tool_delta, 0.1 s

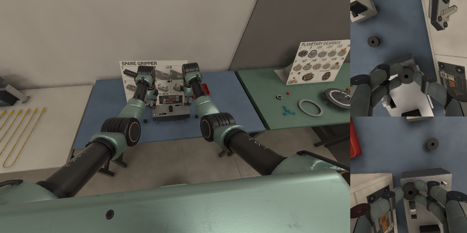R 74 628 521, 0 100 0, 4 0 -100, 14, tips 0 -16 144, 12 16 146, -12 16 146. L -134 627 500, 0 100 0, 30 0 95, 15, tips 0 15 144, 12 -17 146, -12 -17 146. Base. Camera 1530, 0 84 54, 100 0 0

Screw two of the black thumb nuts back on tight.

R501500505500499501486t500523488i500481492m500482492 L500500505500500500486t500479489i500518493m500519492 B500500500
